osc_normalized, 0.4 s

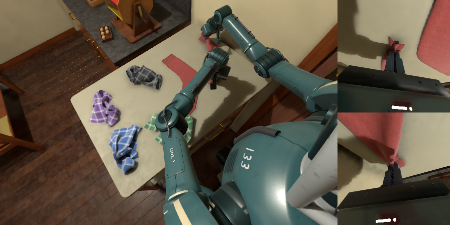R 710 -382 863, 49 -10 -87, 21 98 0, 3. L 461 -223 860, 18 -26 -95, 87 50 2, 3. Base. Camera 146 188 1505, 41 -17 -90, -56 -83 -9

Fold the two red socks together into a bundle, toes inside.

[-0.005, 0.137, 0.153, 0.000, 0.000, 0.033, 1.00, -0.017, 0.099, 0.150, -0.001, -0.001, 0.022, 0.99, 0.000, 0.000, 0.000]
